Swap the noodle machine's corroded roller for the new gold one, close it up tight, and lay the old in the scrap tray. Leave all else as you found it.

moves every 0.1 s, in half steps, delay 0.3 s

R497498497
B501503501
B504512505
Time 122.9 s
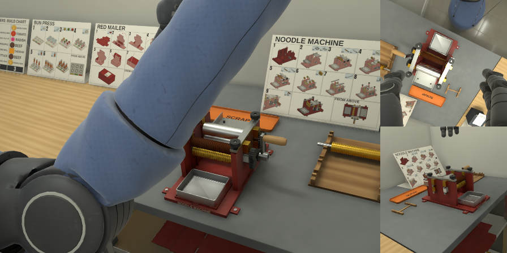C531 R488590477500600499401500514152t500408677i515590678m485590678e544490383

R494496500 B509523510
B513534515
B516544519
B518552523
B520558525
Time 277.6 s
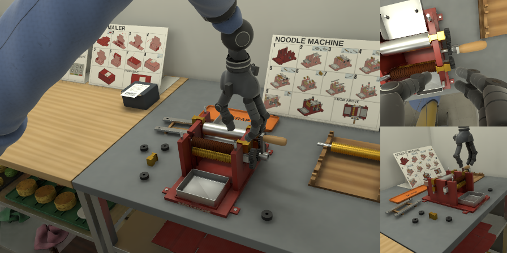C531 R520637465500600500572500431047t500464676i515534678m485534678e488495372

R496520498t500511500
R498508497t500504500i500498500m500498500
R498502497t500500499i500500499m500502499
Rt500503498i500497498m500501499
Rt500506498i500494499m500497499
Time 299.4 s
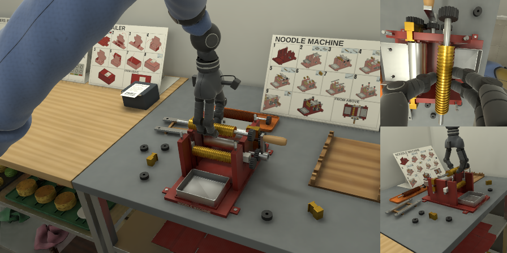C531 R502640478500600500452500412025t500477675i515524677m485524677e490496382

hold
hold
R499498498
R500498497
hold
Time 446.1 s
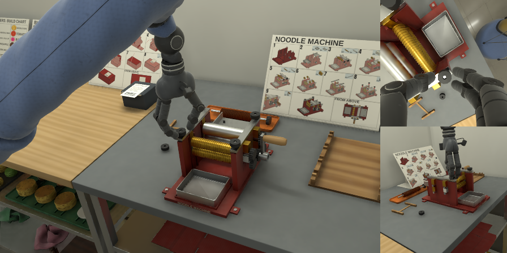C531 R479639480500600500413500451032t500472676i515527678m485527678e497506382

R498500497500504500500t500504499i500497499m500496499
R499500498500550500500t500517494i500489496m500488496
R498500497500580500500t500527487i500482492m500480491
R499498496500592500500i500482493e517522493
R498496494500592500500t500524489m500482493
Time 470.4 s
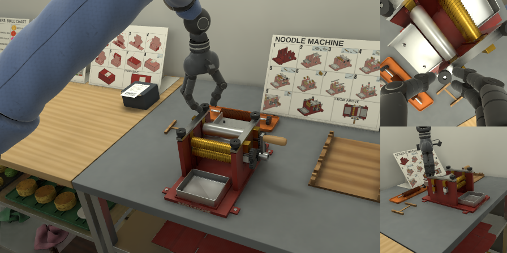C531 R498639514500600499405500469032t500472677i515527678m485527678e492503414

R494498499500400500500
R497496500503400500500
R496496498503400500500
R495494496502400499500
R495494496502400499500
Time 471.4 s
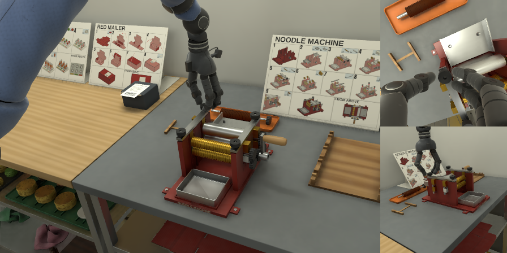C531 R497639515500600500564500423032t500472677i515527678m485527678e471485425

R496496495500402500500
R496498495500416500500t500505500i500496500m500495500e481498526
R498500497501452502500t500504500i500496500m500495500e507508507
R499500498501484502500i500496500e522514496
Rt500504498i500498499m500497499
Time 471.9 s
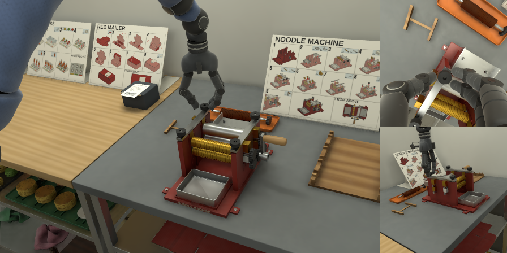C531 R496639515500600500600500504026t500475677i515524678m485524678e459479433

Rt500513495i500492497m500491497
R496498498t500520491i500487495m500486494
Rt500516493i500490496m500488495
R499496498500512500500t500517493i500489496m500486495
R499496498500550500500
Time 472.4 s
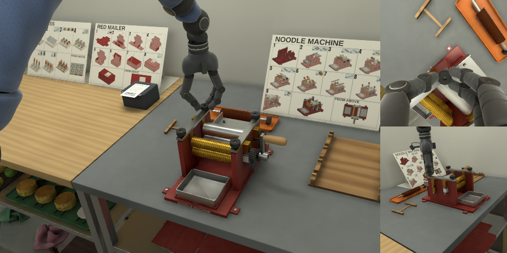C531 R496640514500600500597500525018t500479676i515520677m485521678e460479432

R500496500500586500500t500514494i500491497m500488496
R500496500500602500500t500517493i500490496m500486495
R500496500500604500500
R500496500500604500500
R500496500500604500500
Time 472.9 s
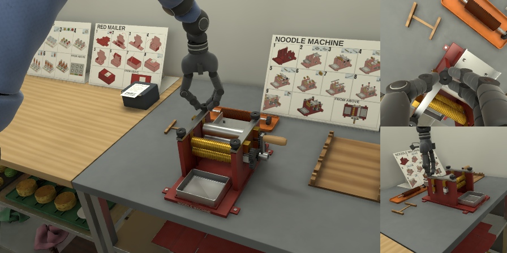C531 R496640515500600500600500492016t500480675i515518676m485520677e465482429

R499496498500604500500
R500496497500604500500
R500496497500602500500
R500496497500602500500
R499496496500604500500e537540490
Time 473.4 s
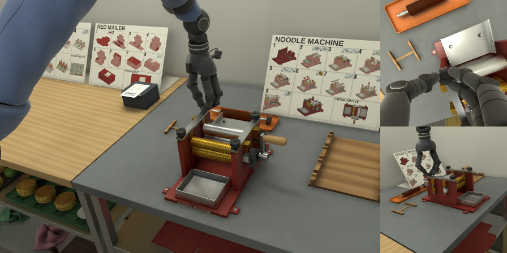C531 R497640515500600500550500414016t500481675i515518676m485520677e477490422

R499498496500604500500
R499498496500604500500
R498496494498604501500
R498496494498602501500
R496498495500602500500
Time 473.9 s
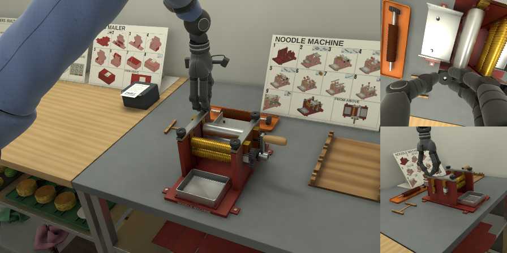C531 R498640515500600500459500409016t500480675i515518676m485520677e488499416

R496498495500604500500e528540495
R496496495500604500500
R495498496498602501500
R495498496498602501500
R495498496500602500500
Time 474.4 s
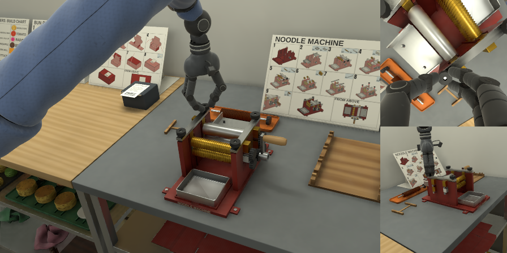C531 R498640514500600501402500481016t500480675i515518676m485520677e497510411

R495498496500600500500
R495498496500598500500
R494498499498598501500e517534503
R494496499498598501500
R494498499500600500500
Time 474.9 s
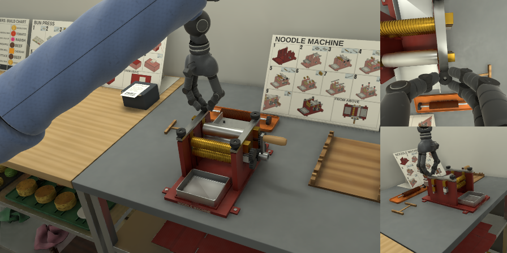C531 R498640514500600500421500561016t500480675i515518676m485520677e503520408

R494498499500598500500
R494496499500598500500
R496498501500598500500
R496498501500598500500t500515494i500491497m500488496e510524503
R497496500500570500500t500507497i500496499m500494498
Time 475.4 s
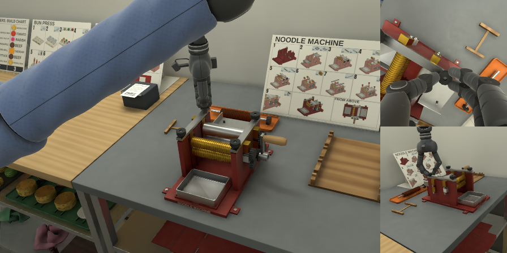C531 R497640513500600500499500600016t500481675i515518676m485520677e507528408

R497496500500530500500t500499500i500501500m500501500e496492505
R499494498500492500500t500498500i500502500m500502500e484462504
R498492497500468500500t500498500i500503500m500503500e469432508
R498492497500442500500t500497500i500504500m500504500e467434509
R499492496502418499500e475454506
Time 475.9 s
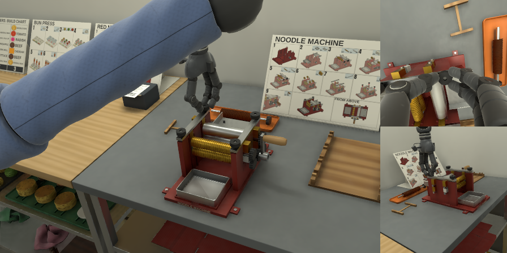C531 R496640514500600500569500573018t500479676i515519676m485521677e509532408

R500494497503410500500t500498500i500501500m500503500e482472503
R502496496501412502500t500497500i500502500m500501500
R502496496500414500500i500503501m500501500e495494506
R500496497500410500500t500497500
R499496498500406500500i500503501
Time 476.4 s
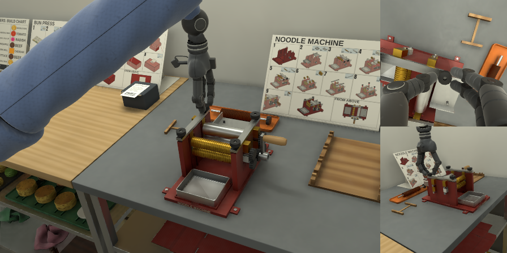C531 R496639514501600500527500596026t500476676i515523677m485525677e501516409

R499496498502404499500t500499501m500501501
R499496498502404499500
R500494497502402499500e476468518
R499496498500402500500
R500496500500404500500
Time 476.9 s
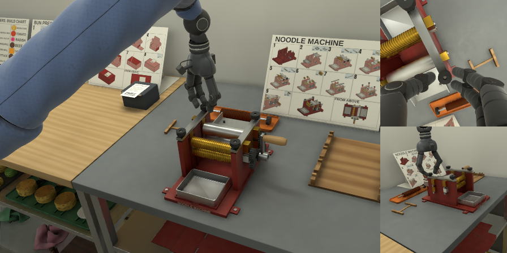C531 R497639513500600499447500585031t500472676i515526678m485526677e497511411

R500498500500404500500
R500498500502404499500
R497498500502404499500t500506500i500493501m500494500e469472522
R497498500502404499500i500491501
R497496500500422500500t500506500i500495500m500494500
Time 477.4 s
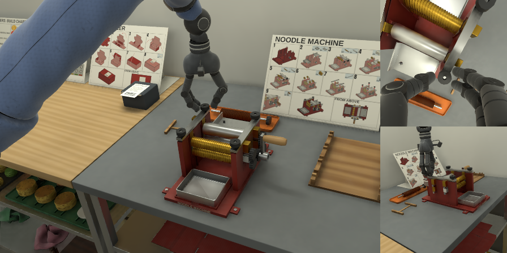C531 R498639514500600499401500511032t500472677i515527678m485527678e490501415

R499498498500460500500t500505500i500495500m500494500
R499500496500506500500t500509496i500492497m500493497
R499500496503554500500t500518492i500485494m500486494
R499498496503586500500t500520490i500484493m500485493e537536486
R498496494500596500500t500520491m500484494
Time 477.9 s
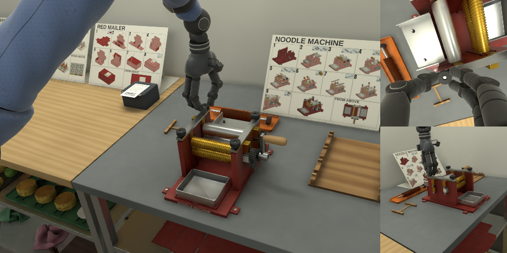C531 R498640515500600499423500437020t500478677i515521679m485521679e482494419

R496496495498596501500t500521491i500484494m500483494
R495496496500596500500t500522491i500483494
R495496496500596500500m500482494
R495496496500596500500e526538496
R495496496500596500500
